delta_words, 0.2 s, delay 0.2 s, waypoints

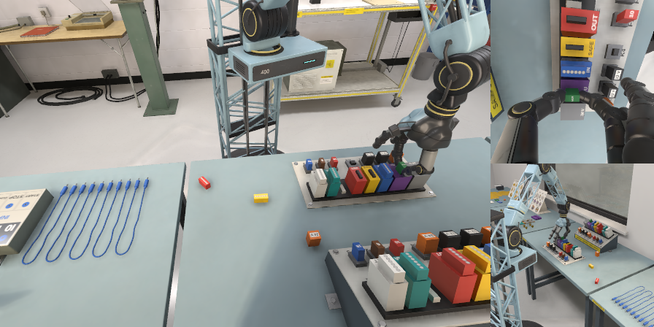R 433 486 505, -1 100 7, -10 -7 99, 18, tips 0 -22 174, 30 95 176, 0 20 177, -30 105 172. Camera 585, -2 68 73, 100 3 0

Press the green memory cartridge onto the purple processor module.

R down 2 open 1t500499500i500500500m500499500r500500500
